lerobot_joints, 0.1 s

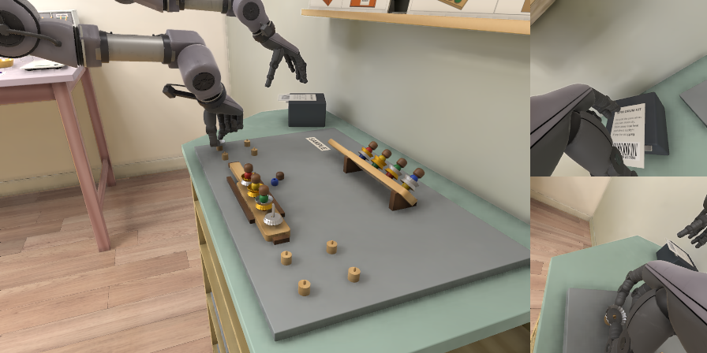R joints -11 -5 95 26 -61 -58, 363 -160 30, 0 0 -100, 68 73 0, 13, tips 15 26 108, 22 63 109, 5 44 71, -11 40 63, -27 38 57. L joints 31 -18 51 155 48 -165, 622 -25 130, 0 0 -100, -100 0 0, 96, tips 15 12 123, 26 -105 124, 5 -106 125, -16 -106 122, -40 -102 103. Torso joints 649. Base. Camera 97 -961 351, 39 81 -45, 90 -44 -2
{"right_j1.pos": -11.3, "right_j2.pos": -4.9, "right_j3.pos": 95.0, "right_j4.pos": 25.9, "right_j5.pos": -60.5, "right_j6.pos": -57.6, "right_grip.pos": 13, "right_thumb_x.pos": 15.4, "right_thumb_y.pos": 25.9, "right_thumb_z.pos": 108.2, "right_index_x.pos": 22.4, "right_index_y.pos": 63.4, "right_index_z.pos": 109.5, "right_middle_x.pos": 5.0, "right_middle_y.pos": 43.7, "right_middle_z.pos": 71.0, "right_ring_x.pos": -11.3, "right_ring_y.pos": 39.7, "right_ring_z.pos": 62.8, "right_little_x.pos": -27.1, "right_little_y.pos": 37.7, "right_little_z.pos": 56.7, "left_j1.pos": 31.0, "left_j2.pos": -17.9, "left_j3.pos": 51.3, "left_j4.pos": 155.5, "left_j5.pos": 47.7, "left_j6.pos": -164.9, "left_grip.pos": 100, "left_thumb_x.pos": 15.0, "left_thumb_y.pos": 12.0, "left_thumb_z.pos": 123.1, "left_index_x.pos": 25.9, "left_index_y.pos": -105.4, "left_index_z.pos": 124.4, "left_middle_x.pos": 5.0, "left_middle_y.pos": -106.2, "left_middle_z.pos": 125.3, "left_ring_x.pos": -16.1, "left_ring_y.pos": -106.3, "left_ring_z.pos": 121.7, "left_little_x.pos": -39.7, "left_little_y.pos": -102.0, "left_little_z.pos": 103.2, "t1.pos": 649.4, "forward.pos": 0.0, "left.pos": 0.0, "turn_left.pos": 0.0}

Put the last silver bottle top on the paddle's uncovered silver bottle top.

{"right_j1.pos": -11.6, "right_j2.pos": -4.9, "right_j3.pos": 96.6, "right_j4.pos": 25.7, "right_j5.pos": -61.6, "right_j6.pos": -57.0, "right_grip.pos": 0, "right_thumb_x.pos": 16.1, "right_thumb_y.pos": 29.9, "right_thumb_z.pos": 106.5, "right_index_x.pos": 22.3, "right_index_y.pos": 58.7, "right_index_z.pos": 107.5, "right_middle_x.pos": 5.0, "right_middle_y.pos": 43.7, "right_middle_z.pos": 68.6, "right_ring_x.pos": -11.3, "right_ring_y.pos": 39.7, "right_ring_z.pos": 60.4, "right_little_x.pos": -27.1, "right_little_y.pos": 37.7, "right_little_z.pos": 54.8, "left_j1.pos": 31.0, "left_j2.pos": -18.0, "left_j3.pos": 51.3, "left_j4.pos": 155.5, "left_j5.pos": 47.7, "left_j6.pos": -164.9, "left_grip.pos": 100, "left_thumb_x.pos": 15.0, "left_thumb_y.pos": 12.0, "left_thumb_z.pos": 123.1, "left_index_x.pos": 25.9, "left_index_y.pos": -105.4, "left_index_z.pos": 124.4, "left_middle_x.pos": 5.0, "left_middle_y.pos": -106.2, "left_middle_z.pos": 125.3, "left_ring_x.pos": -16.1, "left_ring_y.pos": -106.3, "left_ring_z.pos": 121.7, "left_little_x.pos": -39.7, "left_little_y.pos": -102.0, "left_little_z.pos": 103.2, "t1.pos": 649.4, "forward.pos": 0.1, "left.pos": 0.1, "turn_left.pos": 0.0}
